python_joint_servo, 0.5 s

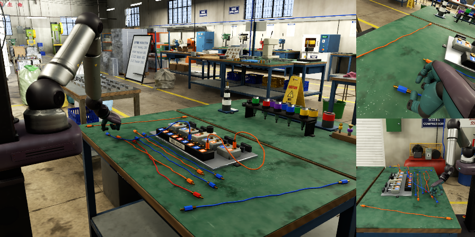R joints -38 49 14 114 35 -30 8, 407 388 35, -3 39 -92, 100 9 0, 9, tips 18 29 106, 18 64 108, 7 43 75, -10 40 66, -21 39 60. Torso joints 723. Base. Camera -91 -1014 510, 53 80 -27, 84 -55 0
arm.servo_j([-0.656, 0.856, 0.239, 1.985, 0.609, -0.532, 0.133])
arm.gripper.move(0.009)
arm.move_thumb(0.018, 0.029, 0.106)
arm.move_index(0.018, 0.064, 0.108)
arm.move_middle(0.007, 0.043, 0.075)
arm.move_ring(-0.010, 0.040, 0.066)
arm.move_little(-0.021, 0.039, 0.060)
torso.move(0.723)
base.move(0.000, 0.000, 0.000)

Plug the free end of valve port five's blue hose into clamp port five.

arm.servo_j([-0.676, 0.907, 0.230, 1.947, 0.608, -0.539, 0.118])
arm.move_thumb(0.018, 0.030, 0.106)
arm.move_ring(-0.010, 0.040, 0.067)
arm.move_little(-0.021, 0.039, 0.059)
